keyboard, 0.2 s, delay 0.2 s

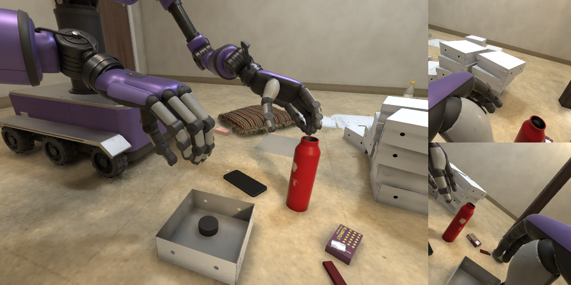R -66 233 469, 36 92 -13, 87 -38 -32, 71, tips 27 33 218, 37 130 220, 7 130 219, -22 131 213, -49 135 191. L 264 229 668, 7 67 -74, -100 1 -9, 120, tips 27 -8 218, 37 -155 220, 7 -155 219, -22 -156 212, -48 -159 190. Camera 466, 0 40 92, 100 -1 0

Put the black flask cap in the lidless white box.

L> a1 r2 w4
